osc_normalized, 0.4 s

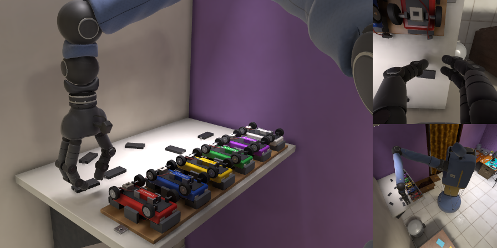R 562 -596 865, -1 0 -100, 65 76 -1, 30, tips 0 -27 176, 15 26 178, -15 25 178. Base. Camera 356 109 1231, -4 -95 -31, -100 3 3

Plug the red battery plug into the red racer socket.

[0.115, 0.145, 0.002, 0.000, 0.000, 0.000, 0.61, 0.000, 0.000, 0.000, 0.000, 0.000, 0.000, 0.000, 0.000, 0.000, 0.000, 0.000, 0.000]
